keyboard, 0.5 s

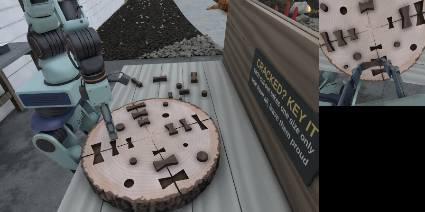R -199 435 500, 0 100 2, 35 2 -94, 69. Base. Camera 574, -5 59 80, 100 8 0

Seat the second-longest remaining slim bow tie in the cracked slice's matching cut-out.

> f28 s26 e1 x10
